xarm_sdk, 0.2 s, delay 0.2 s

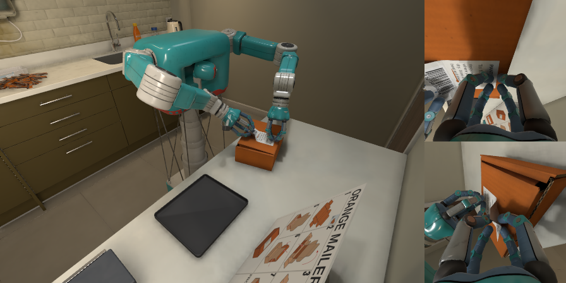R 418 -52 910, 68 44 -58, -73 42 -54, 21, tips 0 -15 123, 15 0 123, 0 20 125, -15 0 123. L 510 -14 893, 12 -30 -95, 41 88 -22, 13, tips 0 13 123, 13 0 122, 0 -14 123, -14 0 123. Base. Camera 795 -690 1377, -55 60 -58, 75 66 -3
right.set_servo_cartesian([417.9, -52.3, 910.2, -137.1, 37.7, -90.5])
right.set_gripper_position(144)
right.move_thumb(0.0, -14.7, 122.9)
right.move_index(15.1, 0.0, 123.4)
right.move_middle(0.0, 20.0, 124.7)
right.move_ring(-14.6, 0.0, 123.0)
left.set_servo_cartesian([509.9, -14.3, 892.6, -166.8, 13.4, 158.1])
left.set_gripper_position(90)
left.move_thumb(0.0, 13.2, 123.0)
left.move_index(12.7, 0.0, 122.2)
left.move_middle(0.0, -13.5, 123.4)
left.move_ring(-13.7, 0.0, 122.8)
base.move(0.0, 0.0, 0.0)

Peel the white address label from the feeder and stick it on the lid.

right.set_servo_cartesian([414.6, -53.4, 911.5, -138.1, 36.9, -90.9])
right.set_gripper_position(30)
right.move_thumb(0.0, -15.0, 122.8)
right.move_index(15.5, 0.0, 123.3)
right.move_middle(0.0, 10.2, 120.2)
right.move_ring(-14.7, 0.0, 123.0)
left.set_servo_cartesian([511.6, -11.4, 882.1, -167.1, 13.2, 158.1])
left.set_gripper_position(169)
left.move_thumb(0.0, 24.6, 127.1)
left.move_index(19.4, 0.0, 126.0)
left.move_middle(0.0, -13.4, 123.4)
left.move_ring(-14.0, 0.0, 122.9)
